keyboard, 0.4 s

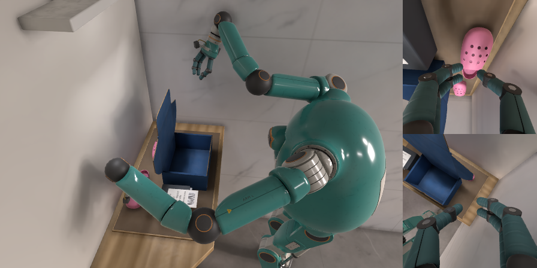R -11 550 1050, -41 90 -16, -47 -6 88, 25, tips 0 -22 145, 12 20 146, -12 20 146. L -248 792 634, 0 88 47, -100 -1 3, 25, tips 0 22 146, 12 -21 147, -12 -21 147. Base. Camera 901, 0 65 76, 100 0 0

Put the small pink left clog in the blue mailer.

L> d12 f7 w43 i2 q5 l10 x1
